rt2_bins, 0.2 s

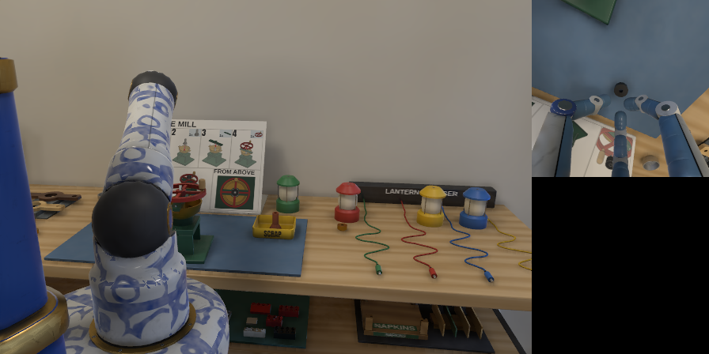R 521 418 90, -1 0 -100, -34 94 0, 18, tips 0 -24 144, 12 7 142, -12 7 142. Base. Camera -398 -445 503, 85 45 -28, 47 -88 0

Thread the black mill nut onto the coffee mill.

0 129 129 112 128 130 135 205 128 129 129 129 129 129 127 129 129 128 128 128
